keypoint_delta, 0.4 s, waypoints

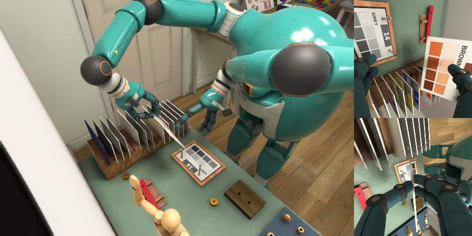R -87 468 528, 48 83 27, 72 -55 42, 0, tips 0 -7 145, 12 6 146, -12 7 146. L 47 531 522, -54 78 -31, -66 -62 -41, 120, tips 0 69 145, 12 -68 147, -12 -68 147. Base. Camera 1472, -1 68 73, 100 1 0

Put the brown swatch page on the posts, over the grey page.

R515523491524484513522479510t500524485i500479489m500481489 L481500493479437499452488469i500500500m500500500 B499500500
